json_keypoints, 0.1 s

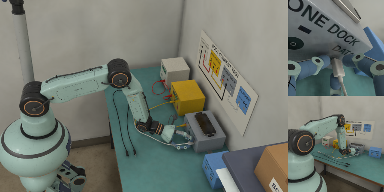R 675 -136 44, 84 -48 -24, -42 -87 27, 23, tips 0 -19 147, 17 10 146, -17 10 146. Base. Camera 220 -968 1119, 19 74 -65, 97 -23 2
{"arm": {"points": [573.9, -78.7, 72.6, 684.2, -117.6, 37.9, 666.3, -154.9, 49.5], "thumb": [0.0, -18.8, 146.6], "index": [17.1, 10.0, 146.5], "middle": [-17.5, 9.5, 146.3]}, "base": [0.0, 0.0, 0.000]}

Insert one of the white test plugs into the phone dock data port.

{"arm": {"points": [564.9, -80.4, 74.6, 675.3, -118.0, 38.4, 655.5, -158.0, 48.1], "thumb": [0.0, -19.5, 147.0], "index": [17.1, 9.9, 146.3], "middle": [-18.2, 11.7, 146.2]}, "base": [-0.2, 0.0, 0.000]}
